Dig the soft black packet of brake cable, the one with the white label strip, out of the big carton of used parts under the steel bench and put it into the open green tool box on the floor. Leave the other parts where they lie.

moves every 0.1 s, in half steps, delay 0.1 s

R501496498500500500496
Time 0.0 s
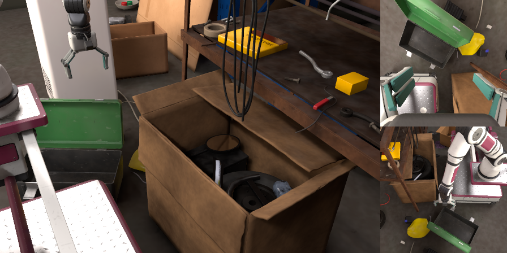C534 R410654558500600500587500549120e405513521

R511494491501502498500
R529490477503506497490
R549484463503508497500
R564480454502510494493
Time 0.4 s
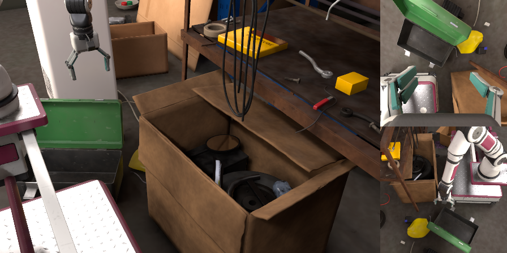C534 R414653555501600501588499547110e405512520

R576480446504514493500
R583478441505514491492
R587478437505514491500
R585478438504516493493
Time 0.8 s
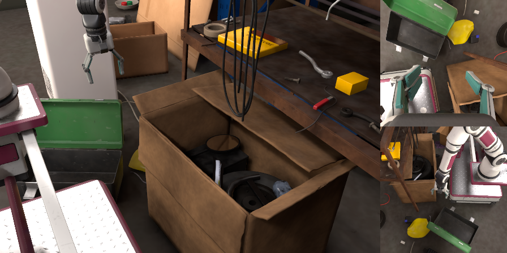C534 R431649543507600503592493538096e410508511

R587480437502516491500
R584482440503514490494
R585486438503516490500
R587490437505516491495
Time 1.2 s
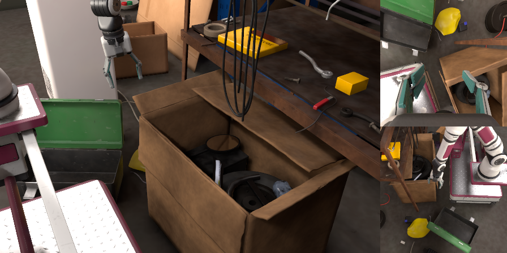C534 R450646530514599505595486526083e415506501

R588496438505516491500
R588500438503516490496
R588504438503516490500
R587506440505516491496
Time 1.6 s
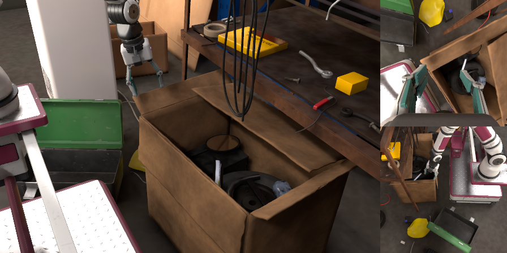C534 R469646516521598506597479514074e422507493

R587512440505516491500
R587518442505516488497
R585528446503516490500
R584538450502514491497
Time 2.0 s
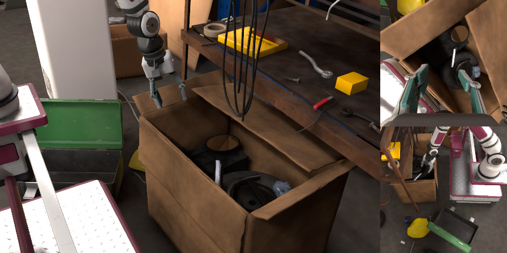C534 R488650504528596506596472501067e432512487

R580552457504512493500
R572562469502510494500
R566574477501508496500
R557584488500504497497
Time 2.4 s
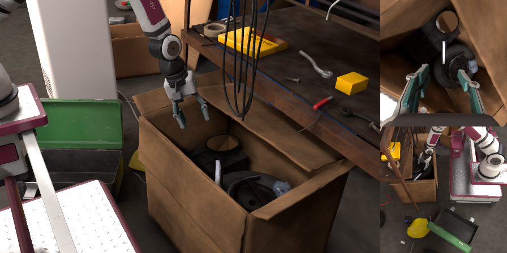C534 R505663496532595505595468492064e445525484

R546586494
R539584504
R532576506500500500500
R525566508
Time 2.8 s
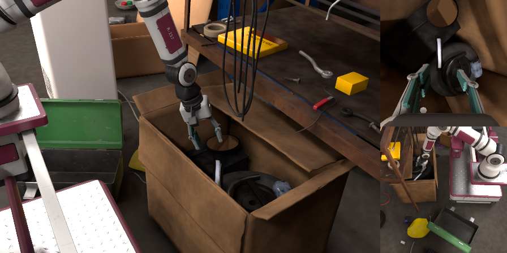C534 R515681495532595505594468491061e456543485

R520552507500500500500
R513540506
R509526502
R503508503498500499500
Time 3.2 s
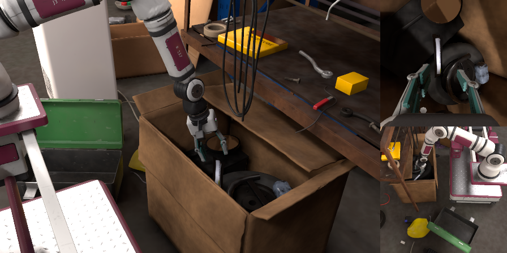C534 R519693496532595504595469491061e461556485

hold
R500496500500500500500
R500496497
hold
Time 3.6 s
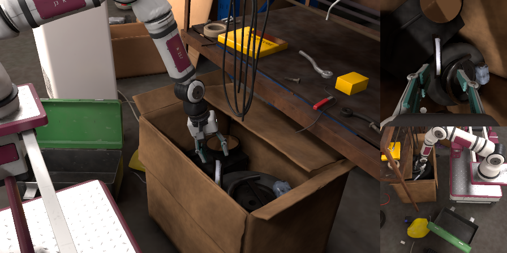C534 R520693496532595504594469491061e461558486

hold
hold
R500494500
R498492499
R498494499
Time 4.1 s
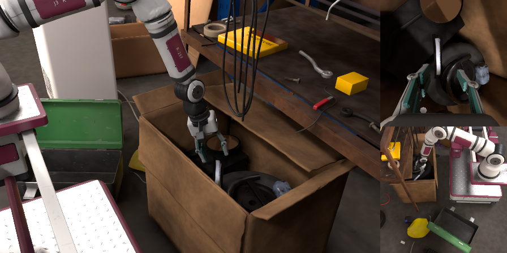C534 R520693496532595504594469491061e461557486

hold
hold
R499518507500500503500
R501542514499500507497
R500562518499498510500
